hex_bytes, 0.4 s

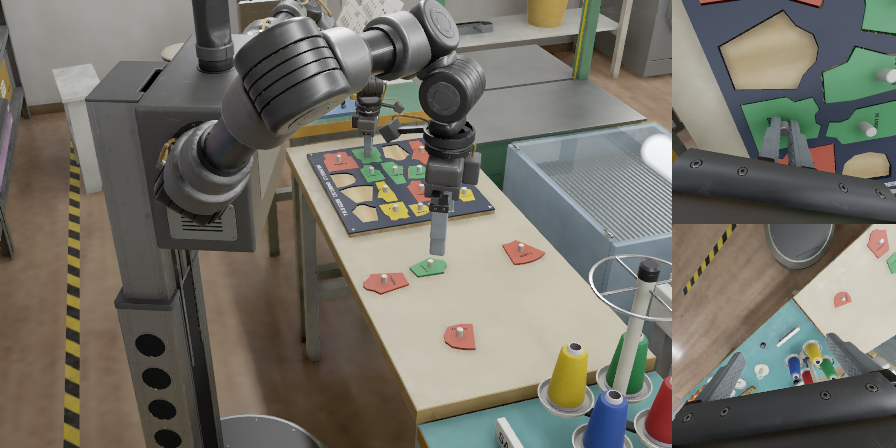R 145 599 940, 0 100 0, 23 0 97, 110. L 77 1004 1964, 0 100 0, -17 0 -99, 11. Base. Camera 1033, -1 54 84, 100 1 0

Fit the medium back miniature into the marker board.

800800800800800800000800800800800800800B46800800800
